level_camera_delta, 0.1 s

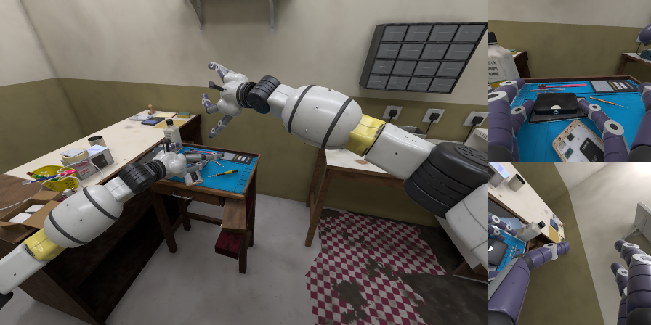R -141 217 871, -61 20 77, 24 -87 42, 101, tips 29 -10 229, 29 117 235, -29 117 235, -29 -164 206. L -249 499 848, 38 24 89, 92 -2 -39, 202, tips 29 155 212, 29 -117 235, -29 -99 234, -29 34 239. Camera 556, 0 54 84, 100 0 0

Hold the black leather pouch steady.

R484514501500500500501t500500500i500500500m500500500r500500501 L500500500t500501499i500500500m500500500r500488497
